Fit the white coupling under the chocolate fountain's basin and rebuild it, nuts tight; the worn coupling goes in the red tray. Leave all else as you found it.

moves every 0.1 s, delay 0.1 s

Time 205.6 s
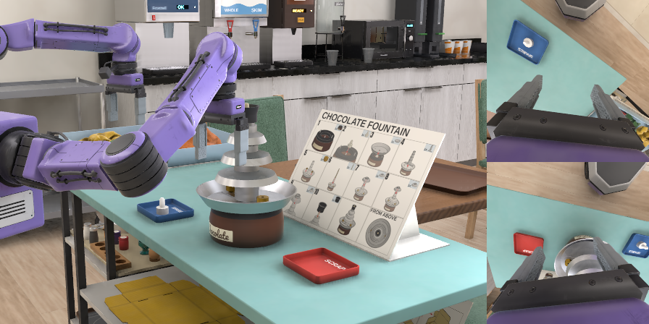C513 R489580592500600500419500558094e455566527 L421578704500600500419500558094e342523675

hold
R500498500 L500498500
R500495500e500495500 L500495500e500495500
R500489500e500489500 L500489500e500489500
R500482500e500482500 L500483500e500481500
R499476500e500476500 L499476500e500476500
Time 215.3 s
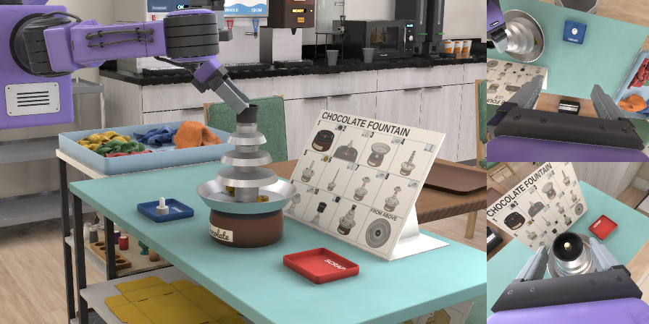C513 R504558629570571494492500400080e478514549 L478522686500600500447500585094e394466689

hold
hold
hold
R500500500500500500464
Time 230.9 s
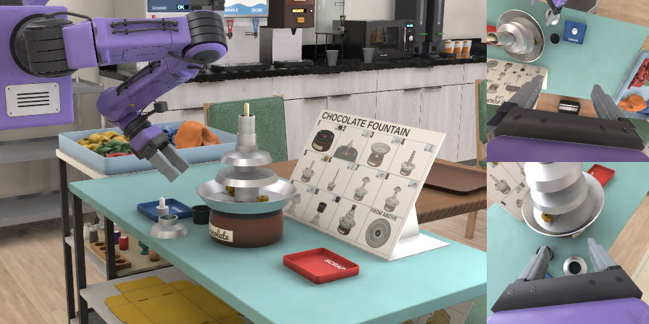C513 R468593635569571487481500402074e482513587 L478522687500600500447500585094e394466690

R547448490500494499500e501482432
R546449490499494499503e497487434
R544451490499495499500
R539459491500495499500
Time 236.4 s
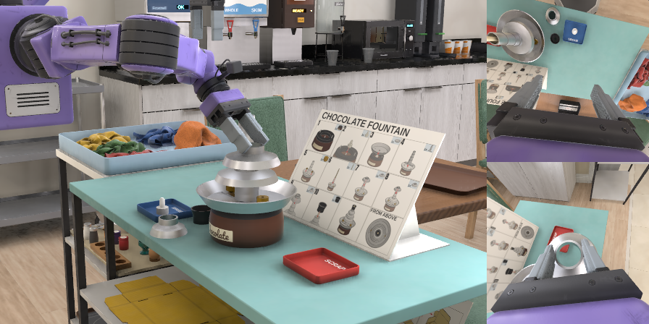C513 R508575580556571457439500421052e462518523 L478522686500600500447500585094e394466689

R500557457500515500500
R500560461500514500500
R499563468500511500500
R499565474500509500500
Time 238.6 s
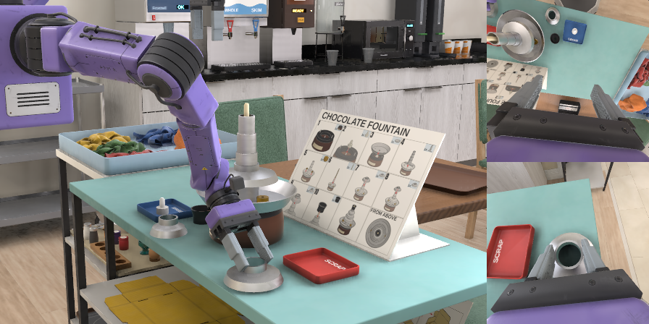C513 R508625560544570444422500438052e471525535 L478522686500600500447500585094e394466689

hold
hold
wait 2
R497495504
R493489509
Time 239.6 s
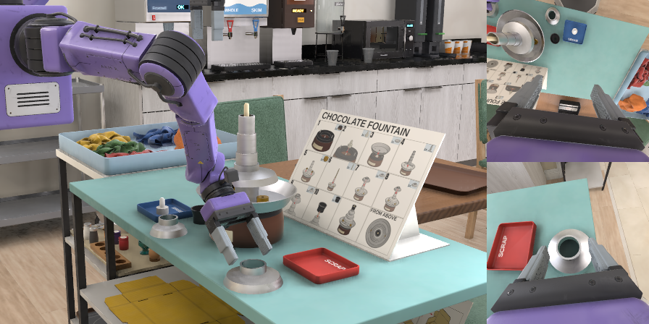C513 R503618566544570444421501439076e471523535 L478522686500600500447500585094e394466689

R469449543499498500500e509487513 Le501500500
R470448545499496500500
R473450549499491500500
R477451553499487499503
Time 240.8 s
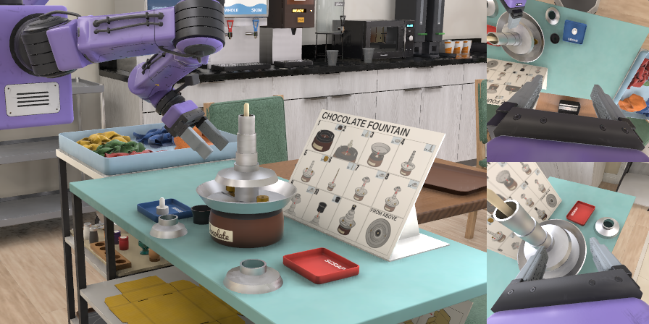C513 R487577621573566481475500403082e482510562 L478522687500600500447500585094e394466689

R522508524e501516492
R520511511500492499500
R513509503
R507506501
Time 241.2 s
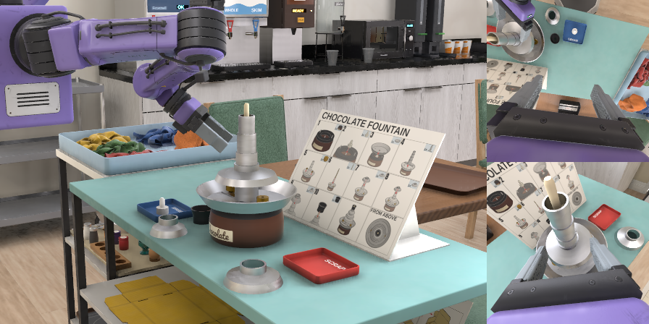C513 R493579629576564493491500400082e482515560 L478522686500600500447500585094e394466689

hold
R501501500
hold
hold
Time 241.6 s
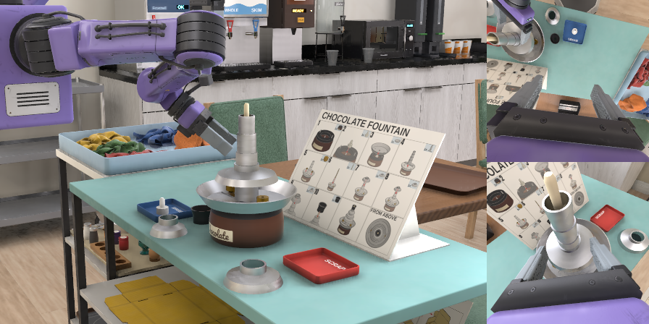C513 R494580630576564494492500400082e482515560 L478522687500600500447500585094e394466690

hold
hold
R503502500
R507506500
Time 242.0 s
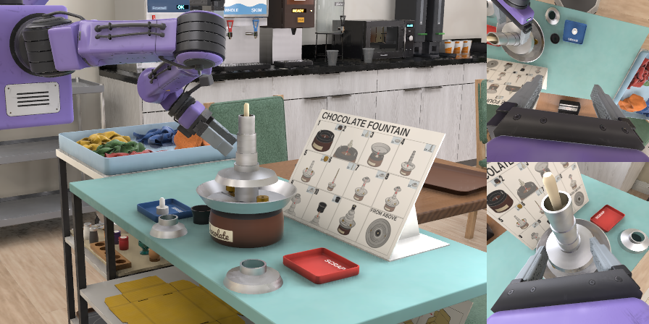C513 R495580629576564494492500400082e482515560 L478522686500600500447500585094e394466690

R515513499
R522519498
R525521497
R523520497
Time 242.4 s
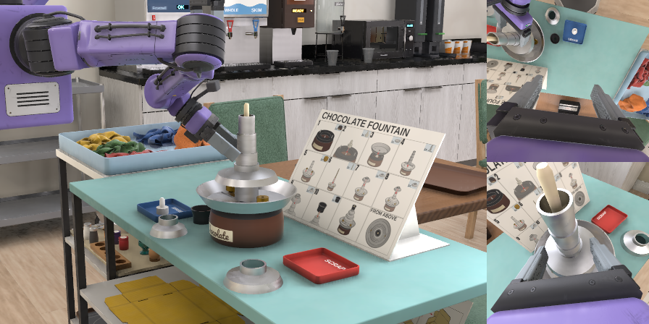C513 R501585629576564494492500400082e482517559 L478522687500600500447500585094e394466690

R518515499
R512510499
R507506500
hold
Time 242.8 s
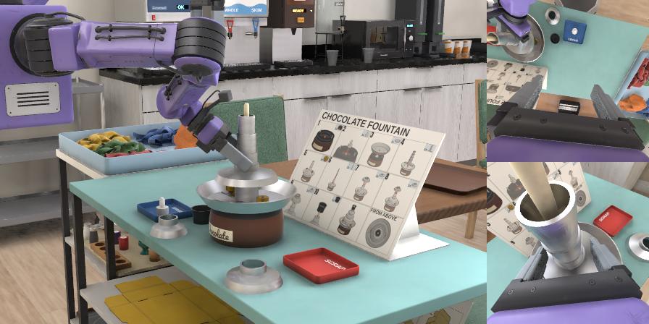C513 R506590629576564494492500400082e481519558 L478522687500600500447500585094e394466690

hold
R500500500500500500465
hold
hold
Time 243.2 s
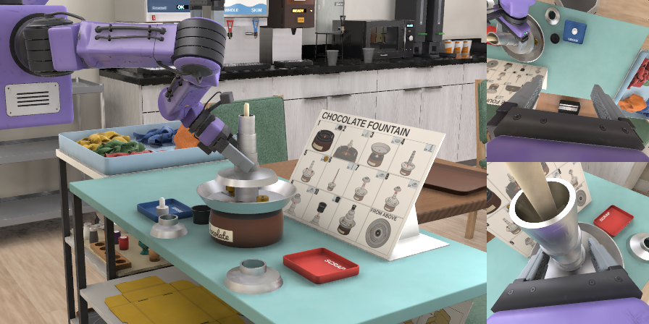C513 R506590628576564494492500400058e481519558 L478522686500600500447500585094e394466690

hold
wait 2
R500493500e499501496
R500485500
R500473500
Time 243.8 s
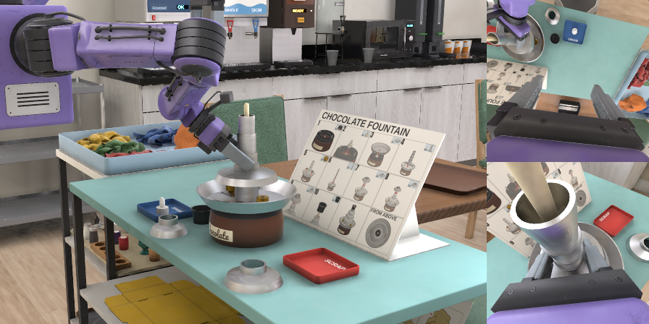C513 R506588629576564494492500400058e481519557 L478522687500600500447500585094e394466689

R500463500
R499453500
R499446500e495481487
R499438500e494480486
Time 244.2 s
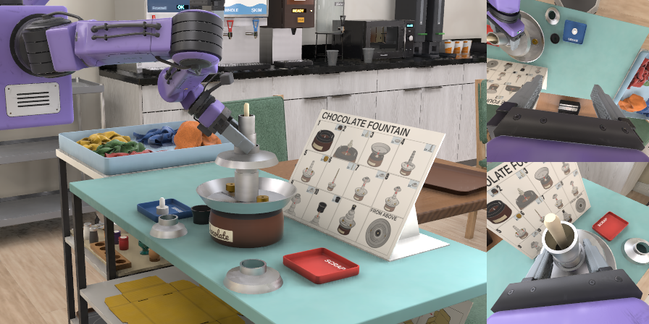C513 R506575628576564494492500400058e480513554 L478522687500600500447500585094e394466690

R500431500
R500427500
R500425501
R499426503e492472496
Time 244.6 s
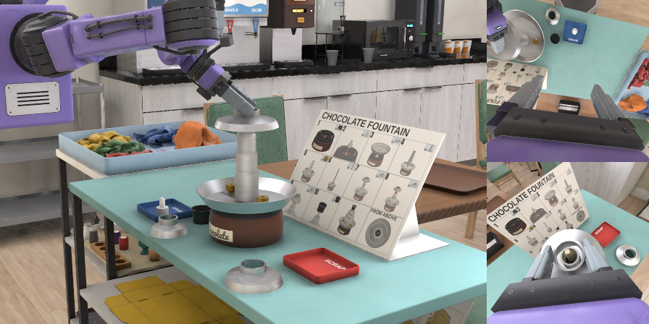C513 R506553629576565494492500400058e477505550 L478522686500600500447500585094e394466690

R499429506e493473502
R498442514
R497460523
R495487535
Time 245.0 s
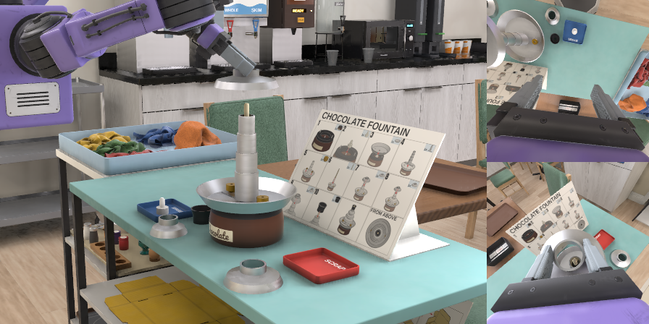C513 R506533632576565494492500400058e476496553 L478521686500600500447500585094e394466690

R494511544
R493533550e511502554
R493545551e511512557
R492553551
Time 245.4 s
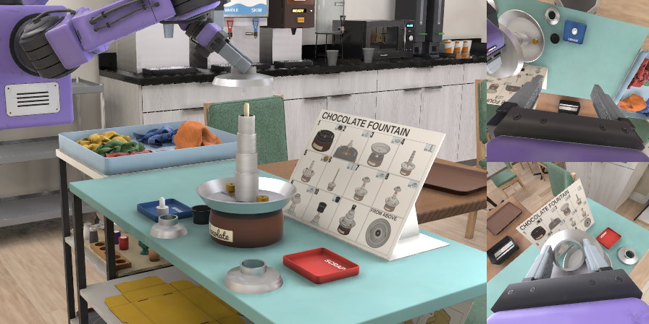C513 R504540647576564493491499400058e479495569 L478522687500600500447500585094e394466689

R492555550
R492556549e502524557
R492556549e499530556
R492558547e497535551
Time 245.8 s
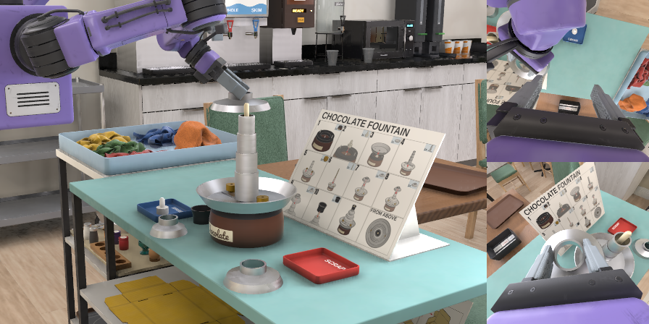C513 R502557663576564493491499400058e480501588 L478522686500600500447500585094e394466689

R493560544e493536550
R494563540e491540544
R494565536e488541541
R494568531e486543536 Le500500500
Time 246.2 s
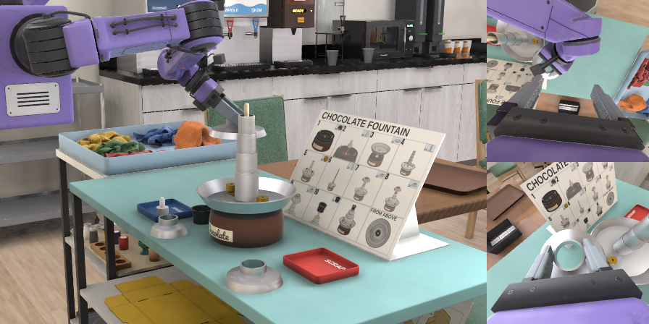C513 R500577676576564493491499400058e477514604 L478522687500600500447500585094e394466689

R495569526e484544532
R496572520e482543528
R497572516e480544525
R498570511e480542519
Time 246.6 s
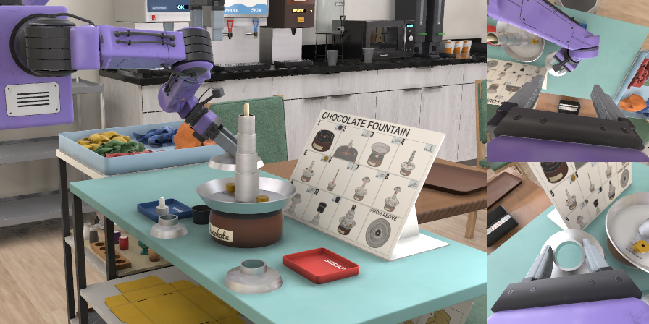C513 R499600684576564493491499400058e471528614 L478522687500600500447500585094e394466689

R498564506e481539515
R499551503e484531510
R499536500
R499520500
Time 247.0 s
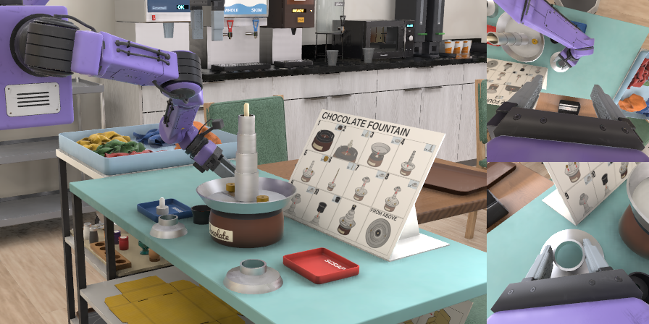C513 R499618686576564493492500400058e466539619 L478522687500600500447500585094e394466689

R499510499
hold
hold
hold
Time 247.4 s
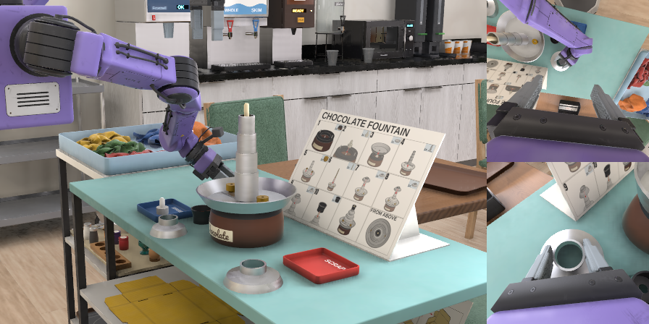C513 R499621686576564494492500400058e465540619 L478522687500600500447500585094e394466689

hold
R500503500
R500506500
R500510500
R500512500
R500512500
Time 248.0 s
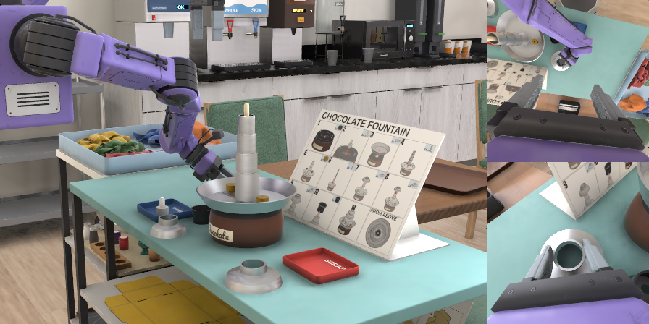C513 R499623686576564494492500400058e464542620 L478522687500600500447500585094e394466689

R500510500500500500524
hold
hold
hold
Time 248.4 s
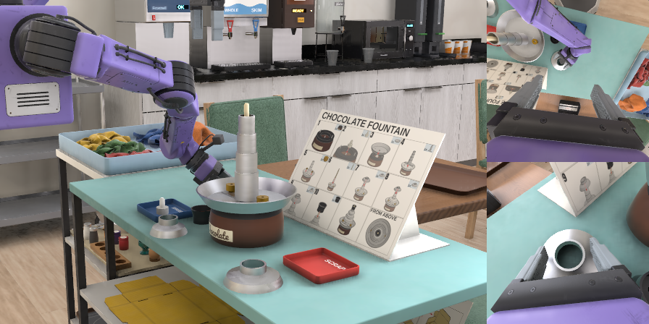C513 R499626686576564494492500400082e462543620 L478522687500600500447500585094e394466689

hold
hold
R495496500
R489491500
R479481501e506492497
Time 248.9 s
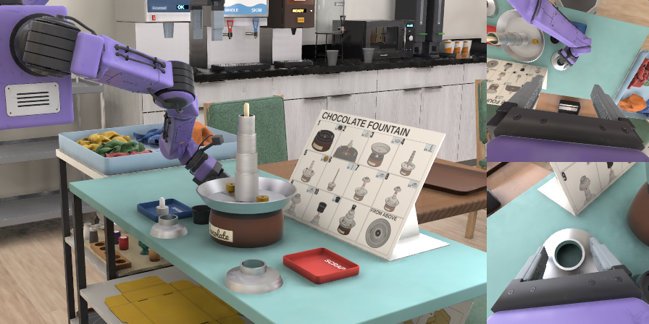C513 R497625686576564494492500400082e463542620 L478522687500600500447500585094e394466689

R471473500500500500497
R472463493
R479457483500500501494e521473484
R489452471e528467472
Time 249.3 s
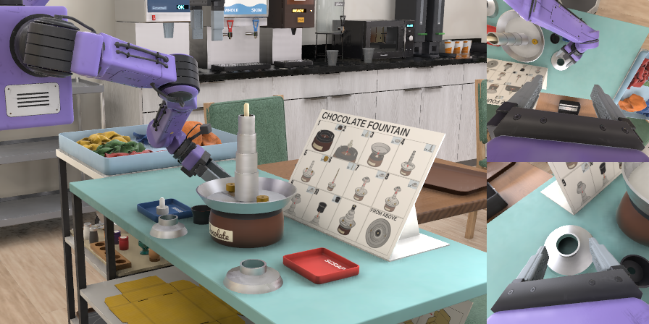C513 R489615685576565494492500400073e467536618 L478522687500600500447500585094e394466689

R498449463500500502494e530464465
R503446458e529462459
R505445456499501502494
R505445455
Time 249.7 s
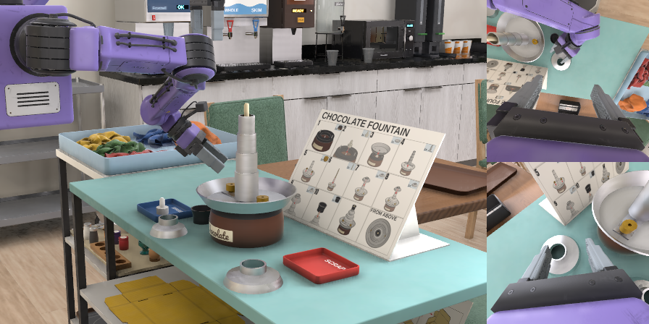C513 R489598672575566495493501400061e477524605 L478522686500600500447500585094e394466690

R504445455499501502495e517460453
R504445455e513463451
R505445455500501502494e509465448
R505445455e505466447
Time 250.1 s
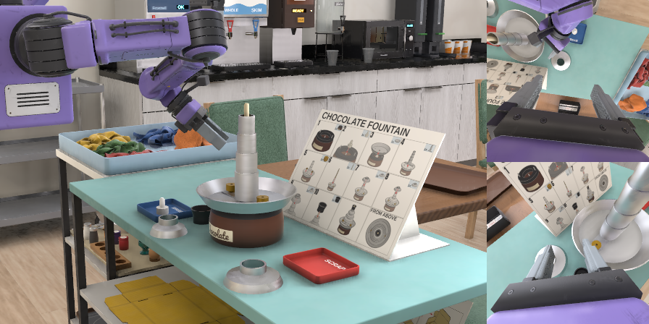C513 R490580658573568495493501400050e482512589 L478522687500600500447500585094e394466689

R505445455499501502494e501469445
R504446455499501502500e497472444
R504446456499501502495e493476444
R505447457e490479443
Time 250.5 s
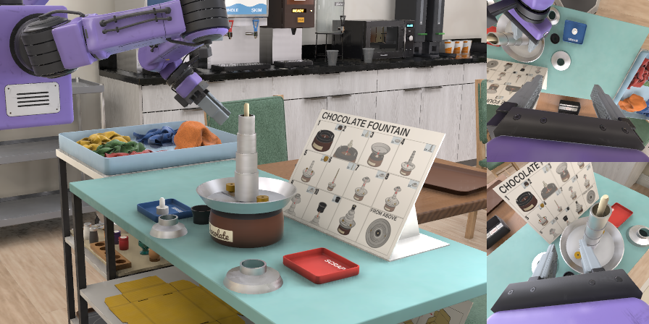C513 R491562644572569495493500400039e481503571 L478522687500600500447500585094e394466689

R505450459500501502500e487484446
R505459465e487490454
R506470473
R507485483
